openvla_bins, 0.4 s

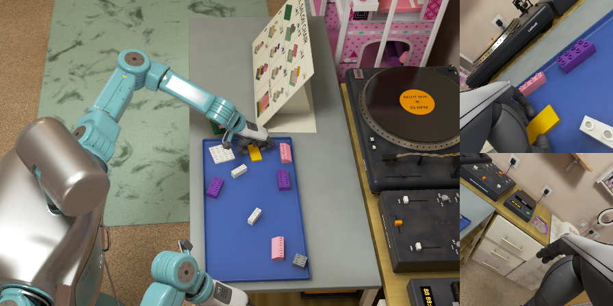R -2 347 1326, -2 63 78, 98 15 -10, 96, tips 15 -12 123, 21 106 124, 4 106 125. L 76 -1 1923, -2 62 78, -97 16 -16, 21, tips 17 -22 107, 17 -72 107, 6 -44 74. Base. Camera 1500, 2 -63 -78

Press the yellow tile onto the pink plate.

128 128 128 128 128 128 255 128 128 128 128 128 128 128 128 128 128 128 128 128 128 128 40 128 124 128 128 132 128 128 128 128 128 128 128
